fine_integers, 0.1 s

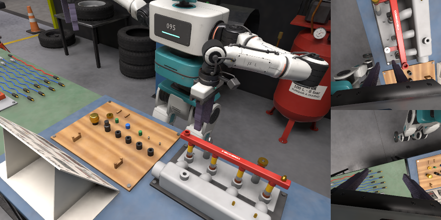R 349 -460 308, 0 0 -100, 26 97 0, 128. L 342 328 140, 0 1 -100, 100 5 0, 44. Base. Camera 897 636 651, -61 -53 -60, -67 74 4
34942,-45994,30774,4114,31128,48,12800,34190,32779,14045,-21588,-22791,-104,4421,0,0,0

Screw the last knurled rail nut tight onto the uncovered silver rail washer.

34954,-45993,30765,4113,31131,63,12800,35060,27516,13045,-19660,-24543,70,4421,-3,1,0
